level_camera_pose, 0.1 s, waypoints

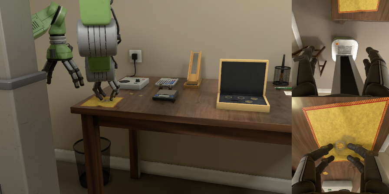R -187 341 1218, 6 98 18, -96 0 28, 35, tips 18 -26 147, 18 25 146, -18 26 147, -18 -25 147. L -328 229 1013, 0 100 0, 96 0 -28, 126, tips 18 74 147, 18 -74 147, -18 -74 147, -18 74 147. Camera 1113, 0 28 96, 100 2 0
R453585554506598518404500528035t500500500i500500500m500500500r500500500 L418557503500600500596500472126t500500500i500500500m500500500r500500500

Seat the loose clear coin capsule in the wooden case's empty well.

R453585554505598517404500528018t500511500i500489500m500489500r500511500
